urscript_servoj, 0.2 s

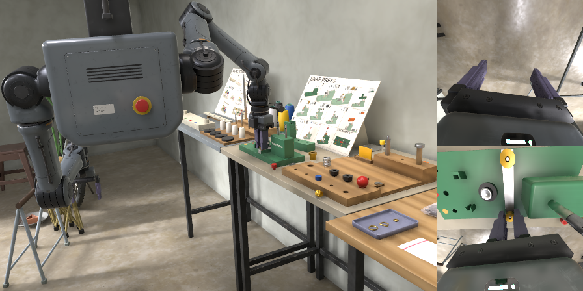R joints 121 0 125 126 45 7 39, 300 -479 852, 0 0 -100, -93 -37 0, 19. L joints 7 0 -4 95 3 -102 2, 470 221 673, 0 0 -100, 0 100 0, 94. Torso joints 329. Base. Camera -1126 -71 1268, 95 -16 -26, -19 -98 -7
servoj([2.1133, -0.0026, 2.1732, 2.2046, 0.7926, 0.1265, 0.6754]) # right
rq_move(205) # right
servoj([0.1144, 0.0007, -0.0756, 1.6600, 0.0471, -1.7740, 0.0289]) # left
rq_move(0) # left
set_torso([0.329])
set_base([0.000, 0.000, 0.0000])

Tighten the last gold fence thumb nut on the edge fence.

servoj([2.1492, 0.0225, 2.2034, 2.2049, 0.7346, 0.1460, 1.1160]) # right
rq_move(255) # right
servoj([0.1128, 0.0006, -0.0769, 1.6623, 0.0473, -1.7752, 0.0299]) # left
set_base([0.000, 0.000, -0.0002])
